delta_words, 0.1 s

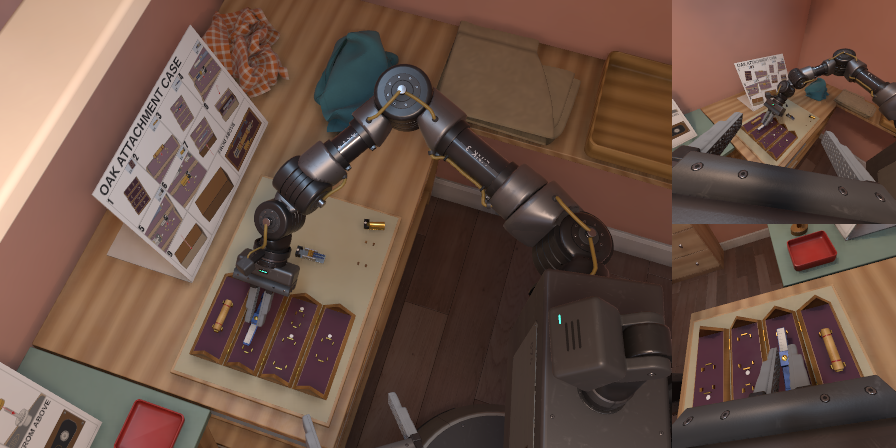R -131 1396 566, -24 74 -63, -94 0 35, 13. L 37 1052 287, -29 37 88, 96 8 28, 110. Camera 1461, 1 88 48, 100 -2 0

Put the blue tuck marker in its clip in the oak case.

R down 11 near 2 ccw 1 close 13 L right 0
